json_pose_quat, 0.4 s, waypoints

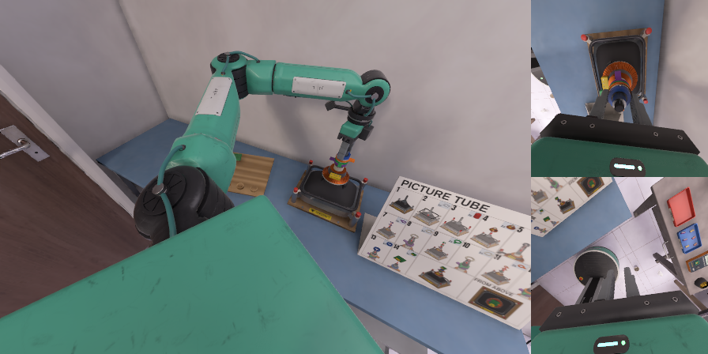R 453 -292 339, 1 0 -100, 17 -99 0, 18. L 569 335 258, 0 0 -100, 96 26 0, 41. Base. Head 59 47. Camera 95 68 643, 35 59 -73, 86 -52 0
{"right": {"position": [0.453, -0.292, 0.339], "rotation": [0.002, 0.996, 0.086, 0.003], "gripper": 0.018}, "left": {"position": [0.569, 0.335, 0.258], "rotation": [0.002, -0.607, -0.795, 0.000], "gripper": 0.041}, "base": [0.000, 0.000, 0.000], "head": [1.030, 0.819]}

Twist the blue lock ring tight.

{"right": {"position": [0.454, -0.292, 0.339]}, "left": {"position": [0.569, 0.335, 0.257], "rotation": [0.000, -0.732, -0.682, 0.000], "gripper": 0.031}, "head": [1.027, 0.819]}
